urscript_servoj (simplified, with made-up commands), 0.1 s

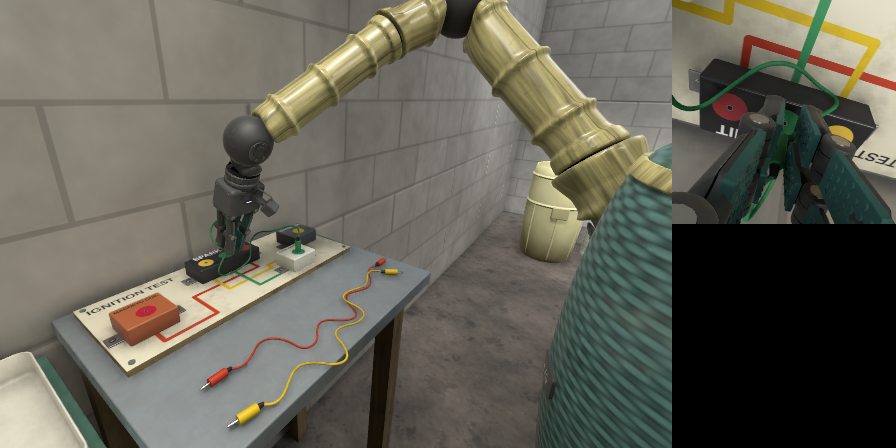R joints 141 20 36 107 -71 -49 78, 793 -101 926, 36 -8 -93, 21 98 0, 12. Torso joints 475. Camera 315 400 1221, 39 -85 -36, -91 -42 2
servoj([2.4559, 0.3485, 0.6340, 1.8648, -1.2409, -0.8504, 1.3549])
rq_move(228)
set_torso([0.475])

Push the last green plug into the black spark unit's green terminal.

servoj([2.4553, 0.3458, 0.6337, 1.8656, -1.2416, -0.8487, 1.3580])
rq_move(255)
